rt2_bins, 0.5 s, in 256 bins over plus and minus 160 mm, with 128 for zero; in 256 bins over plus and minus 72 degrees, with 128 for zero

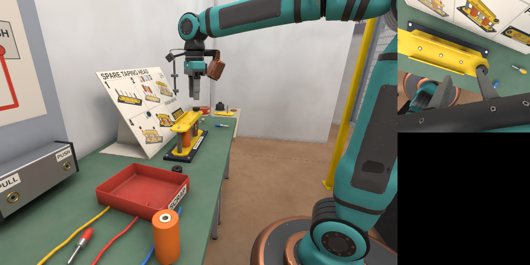R 550 -177 174, 0 1 -100, 51 -86 0, 46. Camera 377 552 303, 19 -92 -35, -98 -21 0

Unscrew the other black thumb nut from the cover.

0 129 107 89 128 128 109 149
